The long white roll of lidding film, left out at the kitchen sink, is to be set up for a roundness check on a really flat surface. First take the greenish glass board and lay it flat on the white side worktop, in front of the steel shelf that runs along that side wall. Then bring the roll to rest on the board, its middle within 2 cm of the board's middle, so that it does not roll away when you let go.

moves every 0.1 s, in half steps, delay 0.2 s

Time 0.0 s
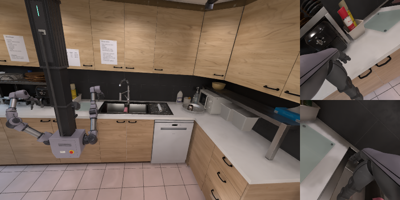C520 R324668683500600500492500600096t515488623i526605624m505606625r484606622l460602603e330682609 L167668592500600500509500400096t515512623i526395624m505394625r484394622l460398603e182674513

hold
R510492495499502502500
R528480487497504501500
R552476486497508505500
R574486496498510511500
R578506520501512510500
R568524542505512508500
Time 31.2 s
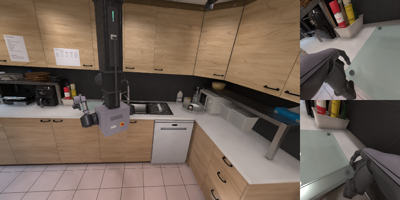C520 R333686699483597481434503575027t513519609i524577610m505544565r488542558l472540552e398667626 L278686626516597519584497445029t511484608i524423610m505456566r488459559l473461553e336691561

Rt504504499i499493498 L505494508503500499500 B436521458
Rt504503499i499494499 B435522457
Ri499495499 Lt506492499i499508498 B432523456
Rt505503499i500496499 Lt506487497i499512496 B431522456
Lt506486497i499513495m500499498r500500499 B431522455
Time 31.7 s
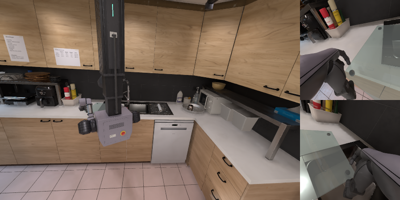C520 R373686676480597484446502584028t513518609i524577611m505544563r488543556l472540551e426667594 L307686612519597517574497433029t511484608i524423610m505456566r488458558l472460552e354691540

Rm500500501r500500501l500500501 Lt506490498i499510497l500500499 B431523455
Lt506494499i499507498m500499498r500499498 B433522457
Rt505502500 Lt506496499i499505498 B435521458
Lt506497500i500504499 B438521459
Lt506498500i500503499m500501501r500501501l500500501 B440520460
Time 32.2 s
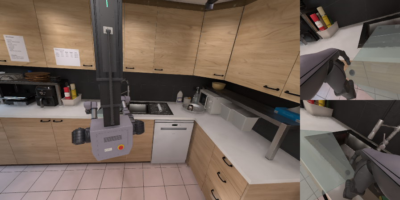C520 R412686643477597488461502592029t513517609i524578611m505544564r488543557l472540551e450667554 L336686592522597513562497422028t511482608i524424610m505455564r488457557l472460551e370691512

L504492505m500501503r500501503l500501502 B444518463
Lt506497500r500501503 B448516467
B452515470
L506492506t506496500i499504499 B457514472
Lr500500499 B463512476
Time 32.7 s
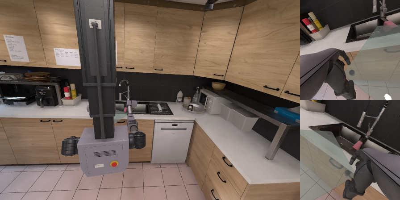C520 R442686609476597491475502597029t513517609i524578611m505544564r488543557l472540552e467667511 L359686570523597510549497413029t511484608i524423610m505456566r488458559l473461553e381691484

Rt505508498i499491498r500499500 Lm500500499 B469510480
Rt505513497i499487496 Li499505498l500499499 B474508483
B481505487
Rt505509498i499490497m500500499r500501499 B488503492
Rt505506499i499492499l500500499 B494502497
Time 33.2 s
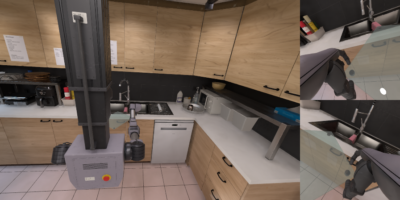C520 R455686590475597493483503598028t514518609i524577611m505544564r488542557l472540552e472667494 L369686557524597508542497410029t511484608i524423610m505456565r488458558l473461553e384691472

Rt505505499i499494499 B500501498
Rt505504499i499495499 B505501494
Rt505503499 B510502489
Ri499495499m500501500 B514504483
Ri499495499 B518505478
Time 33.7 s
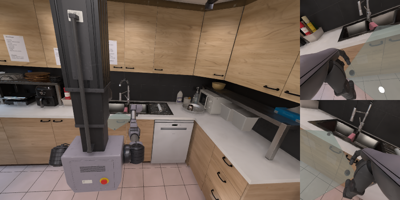C520 R458686586475597494485502599028t514518609i524577611m505544563r488543556l472540551e473667490 L372686556524597508541497409029t511484608i524423610m505456565r488458558l472460552e385691470

B522506473
Rt505503499 B527507468
Ri499496499 B532508463
Rm500499501l500500501 B536509458
B539509454
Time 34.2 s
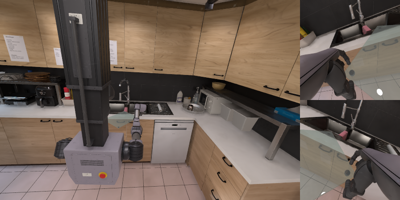C520 R472686594475597496494502600029t514517609i524578611m505545563r488543556l472540551e478667497 L383686571525597505532497405029t511484608i524423610m505456565r488458558l472460552e389691485

B543510449
B547511444
B550512440
B554512437
B557512433
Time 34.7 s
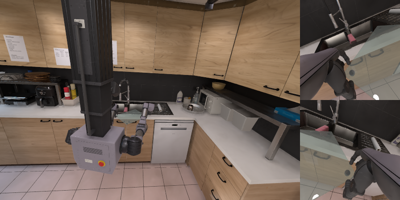C520 R502686605474597501512502599029t514517609i524578611m505544564r488543556l472540552e490667509 L410686599525597501514497401029t511484608i524423610m505456565r488458558l472460552e400691513

B559513431
B562513428
B564513426
B565514423
B568514419
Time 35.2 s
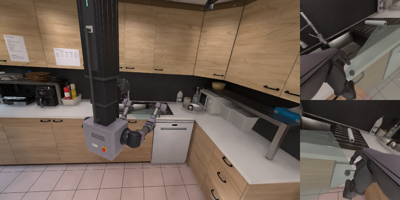C520 R551686612475597508540502592029t514517609i524578611m505544564r488543556l472540552e515667523 L462686632524597493486497401029t511484608i524423610m505456565r488458558l472460552e431691556

B569514418
B571515417
B571515417
B572514417
B573514415
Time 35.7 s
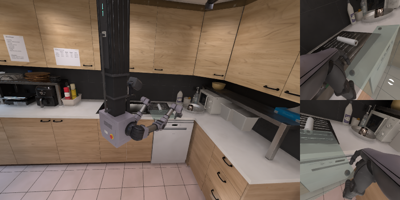C520 R600686604479597515564502577029t514517609i524578611m505544564r488543556l472540552e538667529 L519686648522597487458497409029t511484608i524423610m505456565r488458558l472460552e464691581

B573515415
B573515414
B572515415
B572515415
B570514417
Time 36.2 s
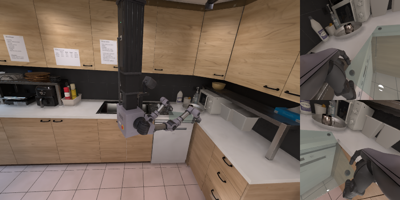C520 R654686576485597521587502550029t514517609i524578611m505544564r488543556l472540552e573667526 L595686645516597480429497429029t511484608i524423610m505456565r488458558l472460552e525691602

B569514419
B567514422
B567514422
B563513426
B560513430
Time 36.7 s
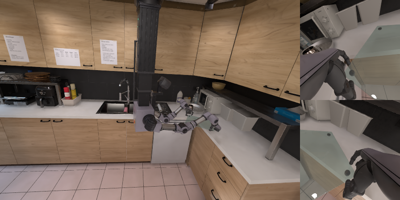C520 R692686536493597525598502520029t514517609i524578611m505544564r488543556l472540552e599667514 L656686620509597476411497455029t511484608i524423610m505456565r488458558l472460552e577691601

B558513431
B555512435
B552512438
B548511443
B546511446
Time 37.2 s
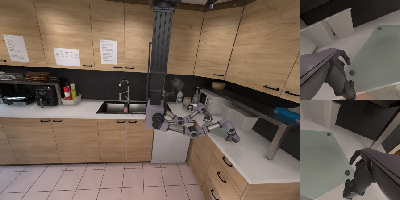C520 R712686495499597526600502494029t514517609i524578611m505544564r488543556l472540552e616667498 L700686585502597475402497479029t511484608i524423610m505456565r488458558l472460552e617691589

B541510452
B538509455
B533508461
B530508464
B526507470
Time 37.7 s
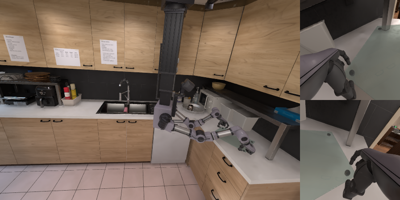C520 R720686465504597526597502477029t514517609i524578611m505544564r488543556l472540552e625667487 L724686557498597475400497497029t511484608i524423610m505456565r488458558l472460552e639691576

B521505476
B516504480
B512503485
B508503491
B503501496
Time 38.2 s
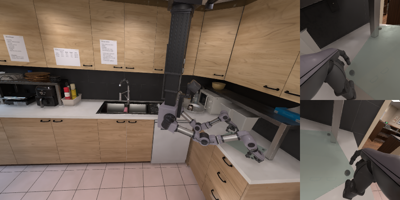C520 R722686446507597525594502466029t514517609i524578611m505544564r488543556l472540552e630667479 L735686537495597475400497508029t511484608i524423610m505456565r488458558l472460552e654691565

hold
hold
hold
hold
hold
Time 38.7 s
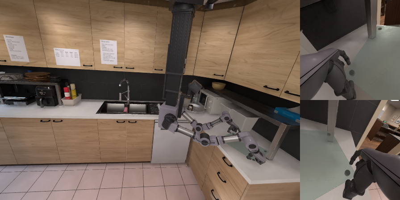C520 R721686443507597525594502465029t514517609i524578611m505544564r488543556l472540552e630667477 L737686533495597475400497509029t511484608i524423610m505456565r488458558l472460552e656691564

hold
R497502508500506500500 L515502495500506500500
R491506518500514500500 L530506494498514499500
R484510528500520500500 L542508494499520497500
R481512533500522500500 L548510493499524497500
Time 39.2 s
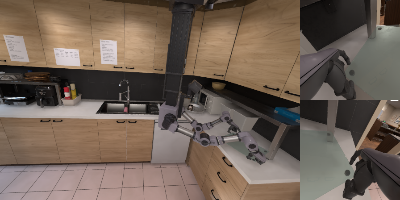C520 R721686443507597525593502463029t514517609i524578611m505544564r488543556l472540552e630669478 L738687533494597475401497511029t512484608i524423610m505456565r488458558l472460552e657690564

R478518534502524501500 L551516488498528499500t506493499i499506498
R477522535502526501500 L551518488498528499500t507490498i499509497
R479522536500526500500 L548520486497526498500t507488498i499511497m500500499r500499499
R482524538500524500500 L546522485497524498500t506491498i499509497m500499498l500500499
R484526535501520498500 L539524485497520498500t506493499i499507498r500499498
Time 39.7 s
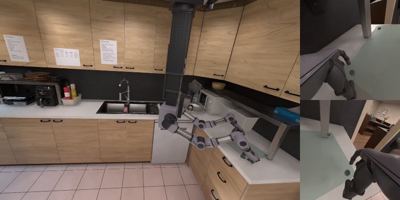C520 R714692449512597522582503443029t514517609i524578611m505544564r488543556l472540552e627684487 L750692533488597478406496534029t512484608i524423610m505456565r488458558l472460552e665683572

R490528529501514498500 L527526484498516496500t506495499i499505498
R498528518502508501500t505504500i499494499m500501499l500500499 L513528484t506497500i500504499
R505528510 L503526488t505498500i499503499m500501502r500501502l500500501
R507522507 L500520488498502499500t505497500m500501503r500502503l500501502
R506516509 L499514490t505496499i499504498
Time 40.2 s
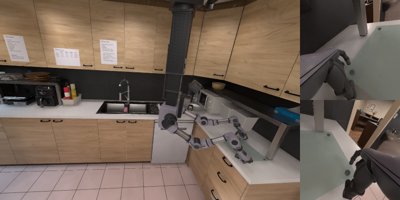C520 R710701455516597520572503430029t514517609i524578611m505545564r488543556l472540551e623694496 L759701532485597479412497548029t512483608i524423610m505455563r488457556l472460551e671675575

R507510507t505506499i499493498 L499508490498500499500i499505498
R507508507t505511498i499488496m500499501r500499501l500500501 L498508489m500500499r500499499l500499499
Rt505510499i499490497 Lt505496500i499504499
R506506509t505508499i499492498m500500499r500500499 Lt505497500i500503500
Rt505505500i499495500r500501499l500500499 Lt505494500i499505499
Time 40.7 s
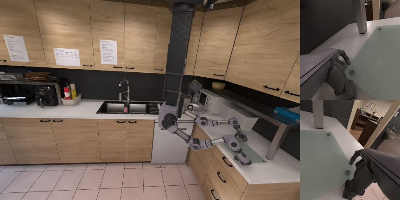C520 R710705455516597520572503430029t514517608i524576610m505545563r488543556l472540551e622696497 L760705532485597479413497549029t512484608i524424609m505456566r488458558l473461553e670676575

Rt504504500i499497500 Lt505493500i499506499m500500499
R505504508t503502500i499498500m500500501 L498506492t504495500i500504499
R502506501t501501500i500499500m500500501l500500501 L499506497t501498500i500501500
R498506496t500501500i500499500 L505504503t500501500i500499500m500500501
R492504490t500499500i500500499 L509504508i500498500
R490500486i500501500 L511500512t500502502i500498501
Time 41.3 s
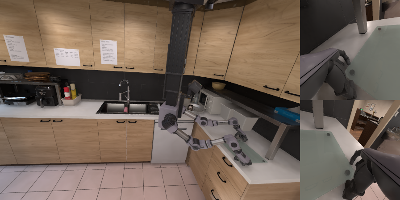C520 R710706455516596521572503431030t514516608i524577610m505545563r488543556l472540551e622697496 L760706532485597479413498549028t512484608i524424609m505456564r488458557l472460552e670677576

R490494486t500497502i500503502m500499502r500498503l500499502 L510494514t500503504i500497504m500500502r500501502l500501501
R492488487t501494507i500506507m500499505r500497506l500499504 L510488511t502506508i501494508m500501505r500501505l500501504
R494472491t501494508i500506507m500500506r500497507l500498505 L507472507m500500506r500501505l500501505
R496458495m500500506r500499506l500499504 L504456505501502498500t502503504m500500506r500501505l500501505
R498456499t501499502m500500505r500500504l500499503 L495452504502512497500t502501501r500501504
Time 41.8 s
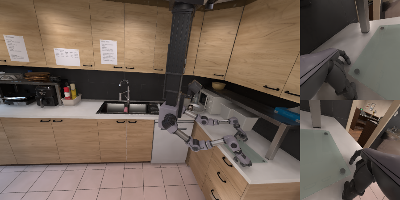C520 R707704452516597521572503431036t514512613i524582615m505544567r489541560l473539555e621697494 L762704535485597479413497549037t513489614i524418616m505457569r488459561l473461555e672674577

R495462504m500499504l500500502 L484460502504522493500m500500502l500501502
R492462509 L477458502507530490500m500500501
R488462511r500500501l500500501 L475454502508536491500
R483466515 L474452507508536491500
R481468518 L473452511507536490500
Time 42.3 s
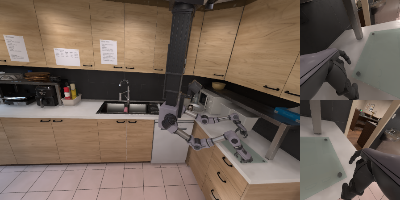C520 R706693452516597520572503431039t515510616i524584618m505543574r489540565l473538559e624693493 L759692536488598485423500564039t515491616i524417617m505456574r489460566l473463559e673671577

R476474522 L473456516507536490500
R474480526 L475458520508536491500
R471486529 L476464530508536491500
R471492529 L479472536507536490500
R475494524 L484484535505528492500
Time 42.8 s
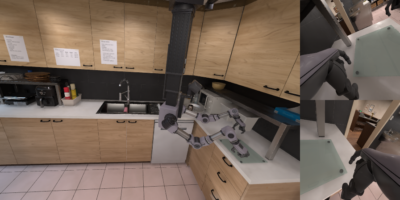C520 R699686458516597520572502430039t515510616i524584618m505543574r489540566l473538559e624693497 L752680540495600495449501586039t515491616i524417617m505456574r489460566l473463559e674668579

R483498515 L492494526505520496500
R491500506 L497498515
hold
L500500500500500500500
hold
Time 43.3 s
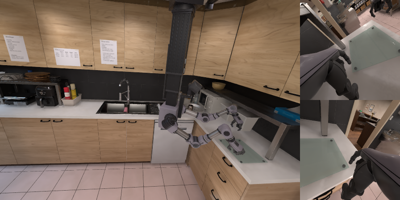C520 R694685463516597520572503431039t515510616i524584618m505543574r489540566l473538559e623695503 L750677548500600500467500594039t515491616i524417617m505456574r489460566l473463559e676668583

hold
B498500504
B495499511
B491499519
B488498527
B485498535
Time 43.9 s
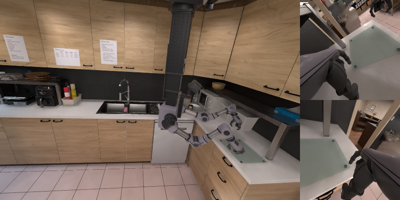C520 R696685467515597521574503433039t515510616i524584618m505543574r489540566l473538559e623695505 L748677554500600500464500593039t515491616i524417617m505456574r489460566l473463559e673668587

B482497542
B479496548
B476496555
B474496560
B471494565
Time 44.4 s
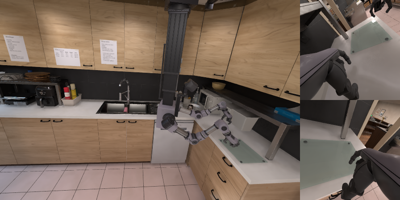C520 R699685489512597523583503444039t515510616i524584618m505543574r489540566l473538559e622695515 L738677583500600500451500587039t515491616i524417617m505456574r489460566l473463559e662668602

B469492571
B468492575
B467493576
B465494580
B464493583
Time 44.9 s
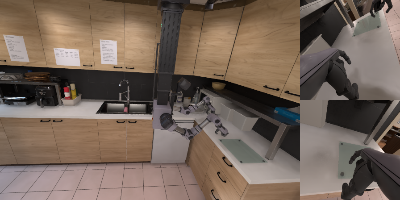C520 R697685529506597525595503468039t515510616i524584618m505543574r489540566l473538559e616695533 L710677629500600500430500571039t515491616i524417617m505456574r489460566l473463559e632668628

B464493581
B464493583
R498500499 B464493582
B465493579
B466493579
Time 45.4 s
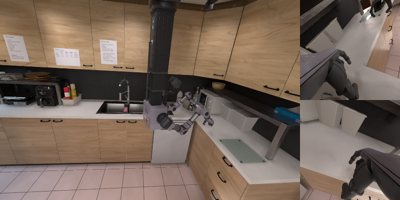C520 R680685574497597526600503499039t515510616i524584618m505543574r489540566l473538559e603695553 L662677674500600500411500546039t515491616i524417617m505456574r489460566l473463559e588668648

B467493576
B469494572
L501500498 B470495568
B473495562
B475495557
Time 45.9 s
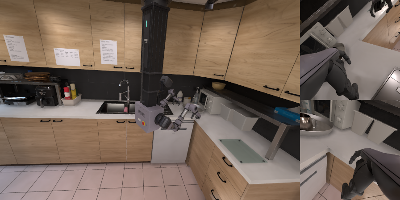C520 R653685610490597524596503527039t515510616i524584618m505543574r489540566l473538559e585695567 L607677700500600500402500518039t515491616i524417617m505456574r489460566l473463559e544668654

B477496552
B480497545
B484498538
B487498531
B490498523
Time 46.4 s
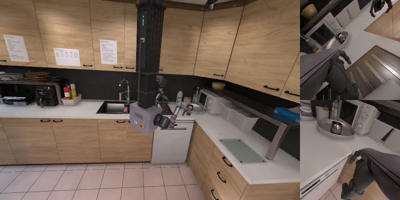C520 R629685628486597521589503546039t515510616i524584618m505543574r489540566l473538559e570695574 L567677708500600500400500499039t515491616i524417617m505456574r489460566l473463559e512668650

B493499515
B497500507
hold
hold
hold
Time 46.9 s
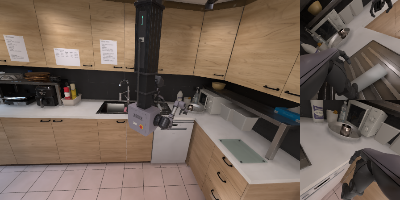C520 R621685633484597521586503551039t515510616i524584618m505543574r489540566l473538559e564695575 L553677709500600500400500492039t515491616i524417617m505456574r489460566l473463559e500668647

hold
hold
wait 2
Lt500503503i500496504m500500507
Lt500509507i501488508m500495526
Lt500516506i501483506m500471544
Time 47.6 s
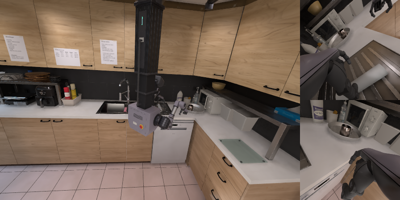C520 R621685633484597521586503551039t515510616i524584618m505543574r489540566l473538559e564695575 L554677709500600500400500492039t515491616i524416618m505456574r489460566l473463559e500668647

Lt500517503i501487503m500448540
Lm500450521
Li500496500m500466505
hold
Lm500494500
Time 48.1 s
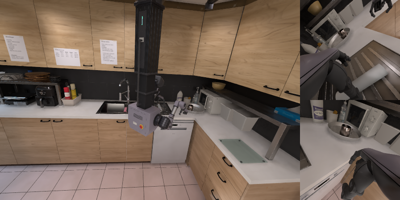C520 R621685633484597521586503551039t515510616i524584618m505543574r489540566l473538559e564695575 L554677709500600500400500492096t515512623i526397625m505404625r489460566l473463559e500668647

L499504502t500498501i500502501m500504500
L495516508t500495502i499506501m500508500
L490532512t500492501i499509500m500511500
L487546516500498500500t500490501i499509500m500511500
L488554514t500490500i499509500m500505500
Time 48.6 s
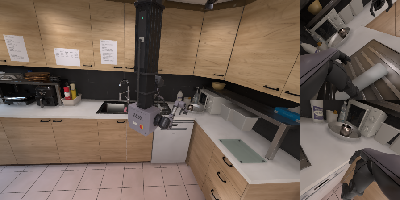C520 R621685633484597521586503551039t515510616i524584618m505543574r489540566l473538559e564695575 L553679710500600500400500493092t515508624i525401626m505401625r489460566l473463559e500668647

L493556510500498500500t500495500i500504500m500504500
L497556505t500497500i500503500m500503500
L499544502i500499500m500501500
L500536500t500490500i500504500m500505499r500500499l500500499
L500526500t500500499i500501500m500501500r500500501l500500501
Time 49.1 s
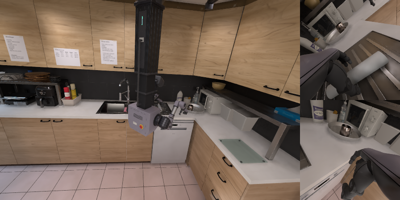C520 R621685633484597521586503551039t515510616i524584618m505543574r489540566l473538559e564695575 L551693713500600500400500491072t515497625i524411626m505411625r489460566l473463559e497675647

L500516500t500499500m500502500r500500501
L500506500t500502500m500499501l500500501
Lm500499500
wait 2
Lt500498500i500501500m500503500
Lt500495500i500504500m500506500
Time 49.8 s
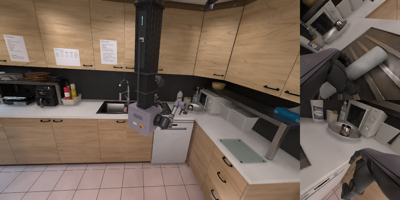C520 R621685633484597521586503551039t515510616i524584618m505543574r489540566l473538559e564695575 L551698713500600500400500491067t515494625i524412626m505412625r489460566l473463560e496679646

Lt500492500i499508500m500509500
Lt500490500i499510500m500510500
Lt500489500i499510500m500511500
Lt500490500i499510500m500511500
Lt500490500i499506500m500499500
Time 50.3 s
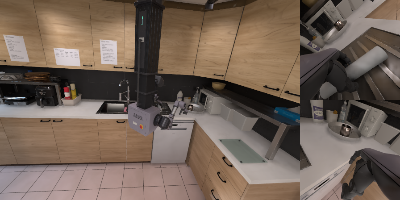C520 R621685633484597521586503551039t515510616i524584618m505543574r489540566l473538559e564695575 L551698713500600500400500491047t515485625i523421626m505423625r489460566l473463560e496679646

Lt500502500
Lt501494499i500504499m500505499r500500499l500500499
Lt501486497i499509498m500511498r500500497l500500497
Lt502477494i499512497m500513496
Lr500500497l500500497
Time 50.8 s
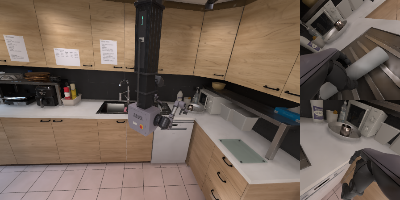C520 R621685633484597521586503551039t515510616i524584618m505543574r489540566l473538559e564695575 L551698713500600500400500491039t515481625i523427626m505427626r489460566l473463559e496679646

L500496500t502477494i499512497m500512496r500500497
L500488500r500500497l500500498
L500472500m500511497r500500497l500500498
L501448503
L501426503r500499497l500499498
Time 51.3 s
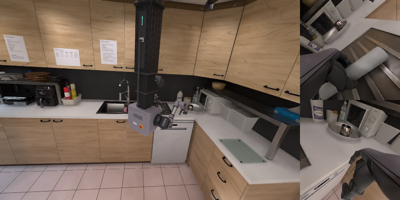C520 R621685633484597521586503551039t515510616i524584618m505543574r489540566l473538559e564695575 L551697712500600500400500491037t515480624i523429625m505428625r489460561l473463555e496679646

L502418501
L500428500
L500458500r500499498l500499498
L500486500
hold
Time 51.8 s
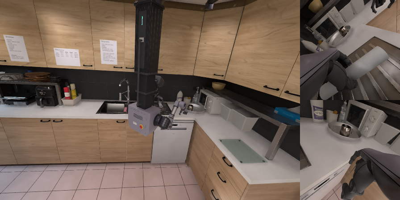C520 R621685633484597521586503551039t515510616i524584618m505543574r489540566l473538559e564695575 L551679713500600500400500491037t515480624i523429625m505428625r488459557l473462553e498668648

hold
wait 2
B501499497
B503498491
B505495482
B508493474
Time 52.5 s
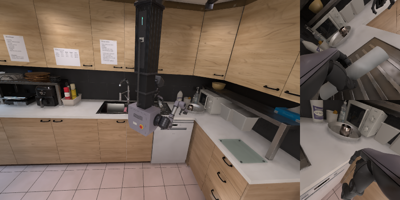C520 R621685633484597521586503551039t515510616i524584618m505543574r489540566l473538559e564695575 L552679712500600500400500491037t515480624i523429625m505428625r488458556l472461551e499667648

B510490465
B512488458
B514486451
B516484445
B517482438
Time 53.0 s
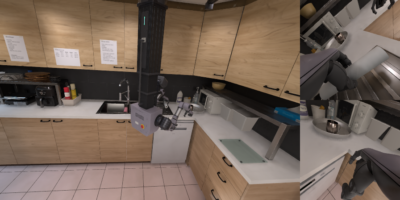C520 R638685619487597523591503541039t515510616i524584618m505543574r489540566l473538559e575695568 L577679706500600500400500502037t515480624i523429625m505428625r488458556l472461551e518667648

B518481433
B520479428
B521478425
B522477422
B522477421
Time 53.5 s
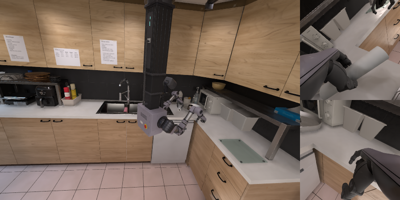C520 R668685582493596525598503518039t515510616i524584618m505543574r489540566l473538559e594695547 L630679681500600500404500526037t515480624i523429625m505428625r488458556l472461551e558667639

B522476419
B522476418
B522477420
B521477421
B521478424
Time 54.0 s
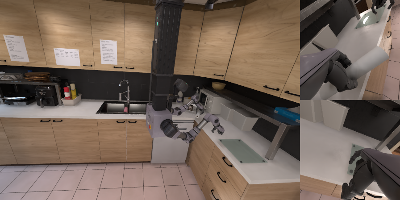C520 R692684526501596526599503488039t515510616i524584618m505543574r489540566l473538559e611695515 L686679632500600500416500554037t515480624i523429625m505428625r488458556l472461551e604667614

B520479428
B519480431
B518481435
B517483440
B515485448
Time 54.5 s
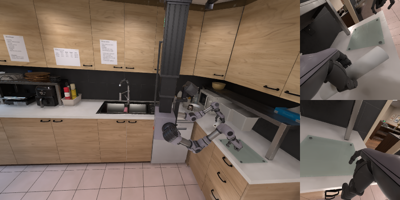C520 R698684470508596525592503460039t515510616i524584618m505543574r489540566l473538559e618695482 L722679573500600500435500576037t515480624i523429625m505428625r488458556l472461551e639667579

B513487455
B511489461
B509492469
B506494477
B504496486
